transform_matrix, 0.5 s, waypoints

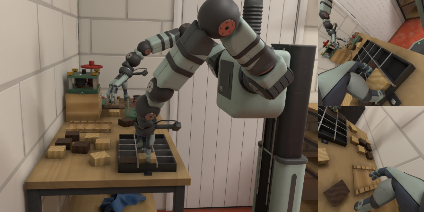R 505 -343 118, 0 -1 -100, 77 64 0, 70, tips 12 -2 105, 20 81 106, 6 81 105, -8 34 55. L 411 146 42, 1 -1 -100, -1 100 -1, 47, tips 14 -9 105, 20 -68 105, 6 -68 105, -8 -36 47. Base. Camera 489 1058 404, -12 -97 -22, -99 11 3
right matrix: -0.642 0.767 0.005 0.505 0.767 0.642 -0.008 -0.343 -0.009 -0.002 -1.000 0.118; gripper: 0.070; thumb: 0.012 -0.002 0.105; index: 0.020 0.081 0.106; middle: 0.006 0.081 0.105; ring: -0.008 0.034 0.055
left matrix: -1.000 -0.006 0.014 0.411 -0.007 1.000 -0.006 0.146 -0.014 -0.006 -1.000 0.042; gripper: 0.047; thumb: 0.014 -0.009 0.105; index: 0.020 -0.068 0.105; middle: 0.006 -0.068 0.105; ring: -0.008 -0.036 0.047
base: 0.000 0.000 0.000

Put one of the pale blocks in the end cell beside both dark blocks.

right matrix: -0.552 0.834 0.008 0.567 0.834 0.552 -0.009 -0.269 -0.012 0.001 -1.000 0.106; gripper: 0.071; thumb: 0.013 -0.003 0.104; middle: 0.005 0.080 0.105
left matrix: -1.000 -0.007 0.013 0.413 -0.007 1.000 -0.006 0.146 -0.013 -0.006 -1.000 0.055; gripper: 0.051; thumb: 0.014 -0.007 0.105; index: 0.020 -0.069 0.105; middle: 0.006 -0.070 0.105
